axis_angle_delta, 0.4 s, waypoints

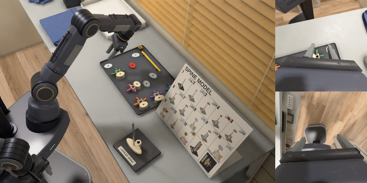R 371 -150 1042, 0 0 -100, 0 -100 0, 110. L 120 596 928, -42 -41 -81, -69 73 0, 44. Base. Camera 866 -298 1981, -35 55 -76, 85 53 -1

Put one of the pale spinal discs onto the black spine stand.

right position: -0.1 -0.1 0.1
left position: -4.3 3.5 -8.0; rotation: -0.45 0.44 0.78 11.3
base: 0.0 0.0 0.0
